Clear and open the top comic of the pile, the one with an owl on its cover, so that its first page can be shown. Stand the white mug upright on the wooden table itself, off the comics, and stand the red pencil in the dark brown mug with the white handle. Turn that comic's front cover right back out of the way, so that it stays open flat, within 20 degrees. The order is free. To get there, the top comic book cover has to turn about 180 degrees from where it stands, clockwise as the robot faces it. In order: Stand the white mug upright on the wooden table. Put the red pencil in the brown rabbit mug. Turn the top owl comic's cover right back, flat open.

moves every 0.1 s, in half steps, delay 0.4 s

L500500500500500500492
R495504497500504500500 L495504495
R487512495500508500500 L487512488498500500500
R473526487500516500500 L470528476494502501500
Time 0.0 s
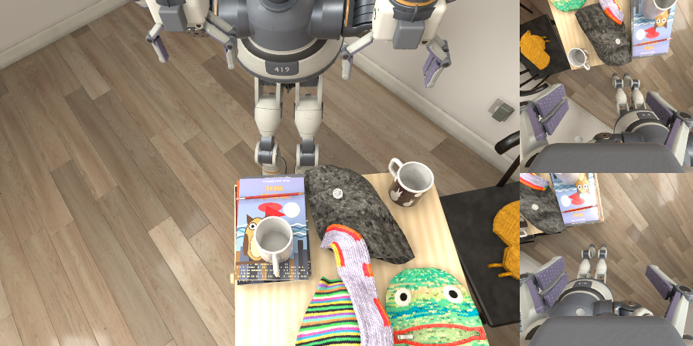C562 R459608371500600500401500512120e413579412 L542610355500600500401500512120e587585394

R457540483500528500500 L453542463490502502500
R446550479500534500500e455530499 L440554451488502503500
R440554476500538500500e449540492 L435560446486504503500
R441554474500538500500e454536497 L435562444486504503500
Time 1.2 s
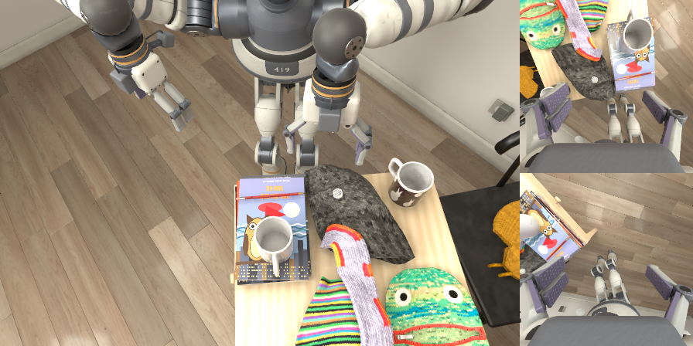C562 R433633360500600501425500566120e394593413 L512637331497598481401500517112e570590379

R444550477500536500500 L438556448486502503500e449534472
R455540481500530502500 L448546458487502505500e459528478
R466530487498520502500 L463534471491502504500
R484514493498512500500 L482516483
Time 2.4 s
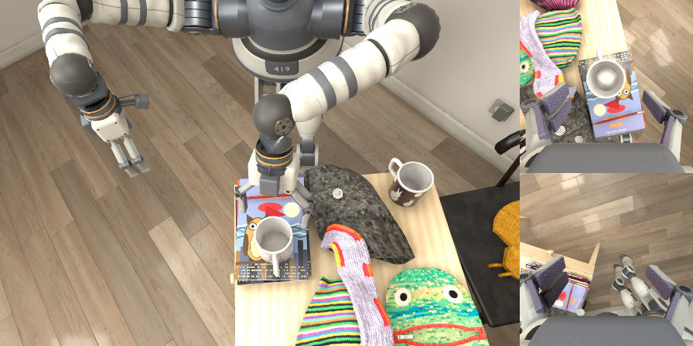C562 R413652352500600500461500592120e387601414 L491657313493594466402500520112e551600369

L497562476
L494576473
L495574475
L495562478e490538484
L497544484e494530489
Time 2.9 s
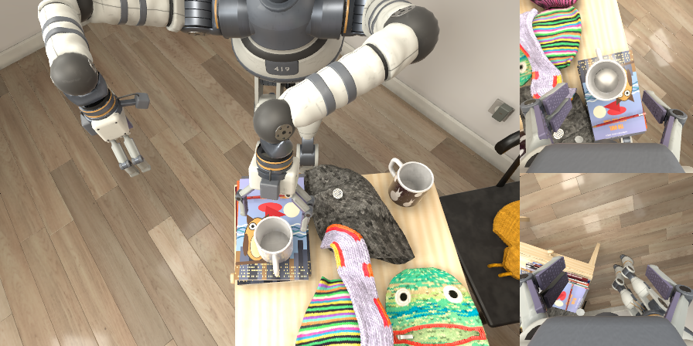C562 R413651352500600500461500592120e387601414 L491662311493594467402500520112e550603367

L498530490e498522492
L499512494e499510496
Le502504500
hold
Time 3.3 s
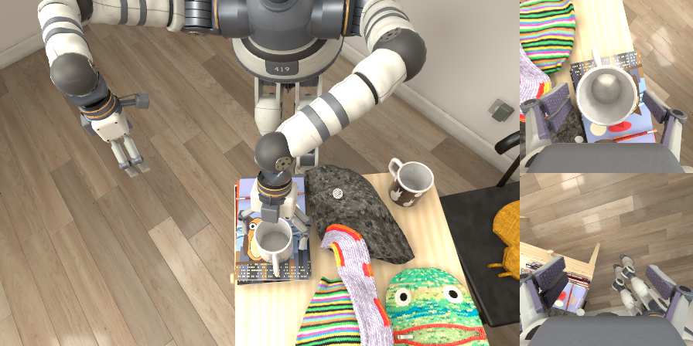C562 R413652352500600500461500592120e387602414 L490677306493594467402500520112e547611364

L500498500500500500460
L500502500500500500460
L500500498500500500460
hold
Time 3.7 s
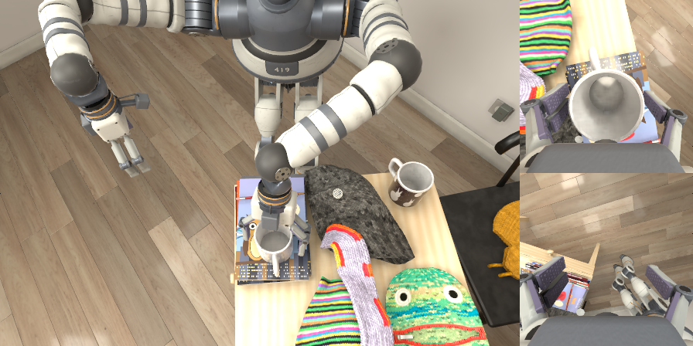C562 R413651352500600500461500592120e387601414 L489679305493594466402500520112e547612363

L500500500500500500460
L500500502500500500490
L500498500500500500490
L500482500500500500490
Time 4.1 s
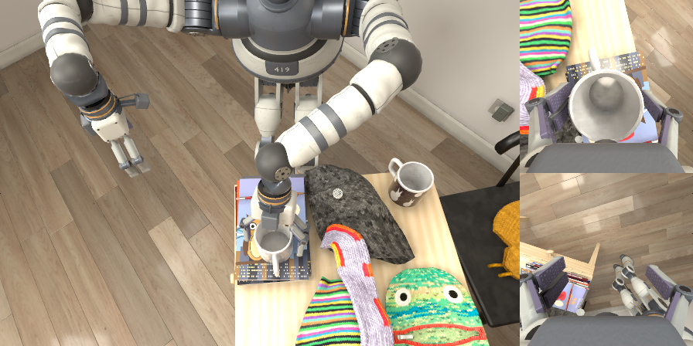C562 R413652352500600500461500592120e387602414 L489679305493594466402500520087e547612363

L500462500
L500434500
L500420502
L500424500
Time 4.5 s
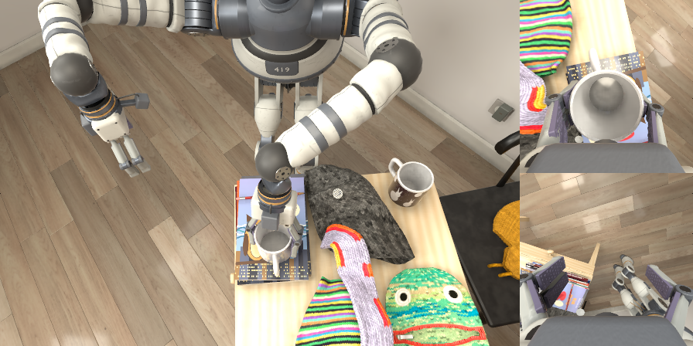C562 R413652352500600500461500592120e387602414 L489679305493594466402500520081e547612364

L498442500
L500470500
L500490500
hold
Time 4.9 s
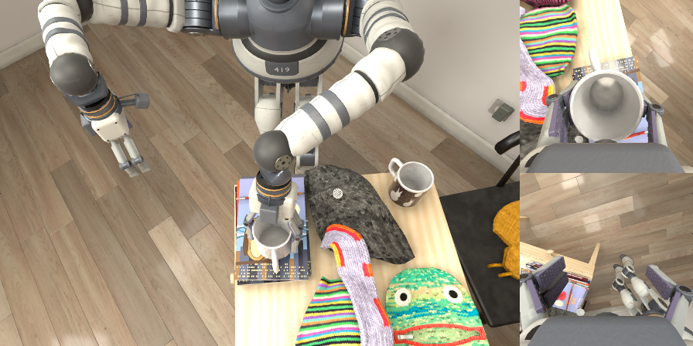C562 R413651352500600500461500592120e387602414 L489666305493594466402500520081e546605366

hold
L515496501
L533496503e536498498
L563494507500498500500
L586496508
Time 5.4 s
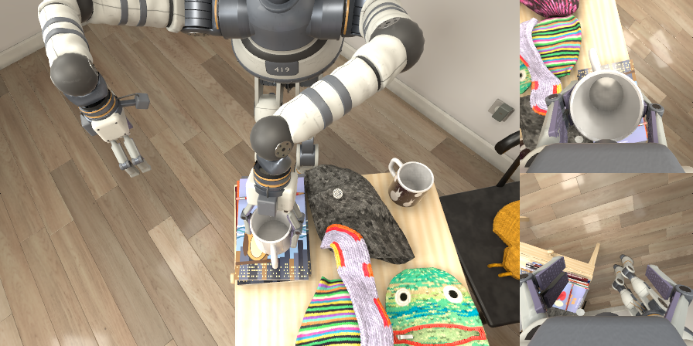C562 R413652352500600500461500592120e387602414 L489661305493594466402500520081e546604367

L604494510502496500500
L611496511502496500500
L611498511502496500500e593498525
L613500511502496500500e592506527
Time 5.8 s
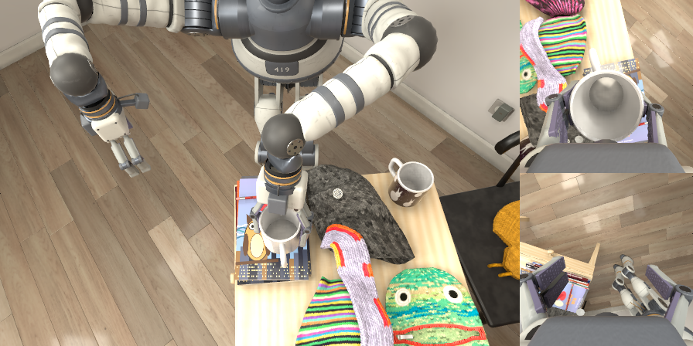C562 R413652352500600500461500592120e387602414 L498660306493594466402500520081e558602368

L613498511502494498500e587510533
L611498513
R500500500 L611498513502496498500
L611498511500496500500
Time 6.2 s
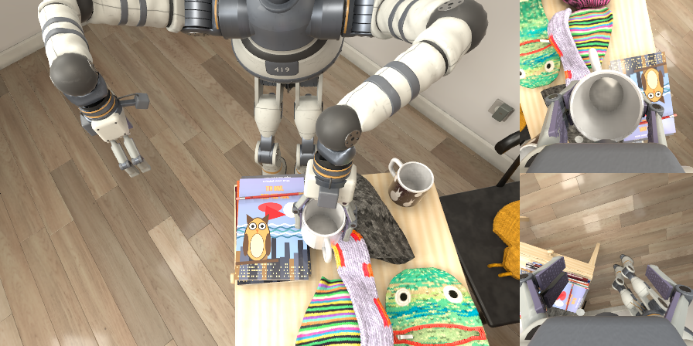C562 R413651352501600500461500592120e387601414 L520660308493594466402499517081e577601373

L611502511500494500500
L609506511e564528541
L604520510e557534537
L602534509502498498500e553540536
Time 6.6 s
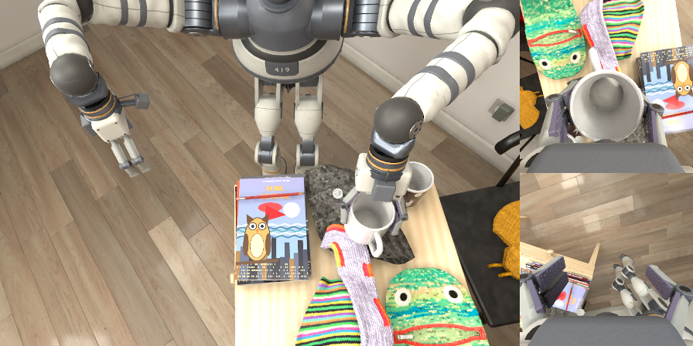C562 R413652352501600500461500592120e387602414 L543660310495594466401500515081e594604381

L592550509
L580560509
L559572506
L535576503
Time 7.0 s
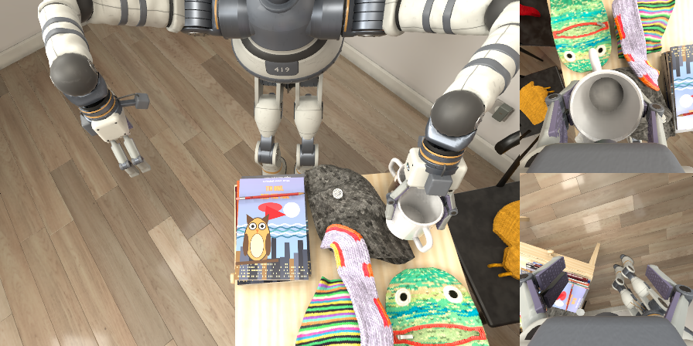C562 R413652352500600500461500592120e387601414 L565663313495594466401499513081e606611390

L515578503
L504574501
L500560502
L498542500
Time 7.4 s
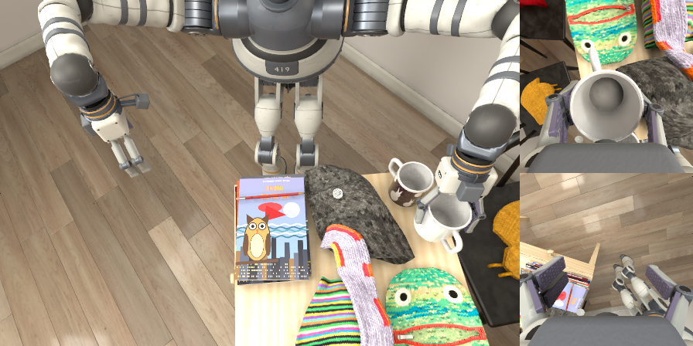C562 R413652352500600500461500592120e387601414 L580676314496594466401500512081e612618394

L498522500
L498512500500500500524
hold
hold
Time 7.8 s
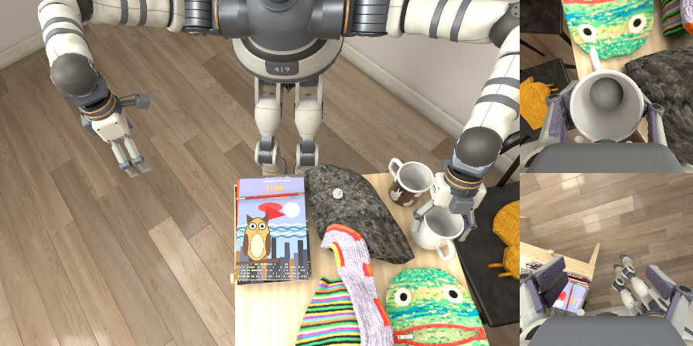C562 R413652352500600500461500592120e387601414 L581690314496594466401500512081e612622393

hold
hold
hold
hold
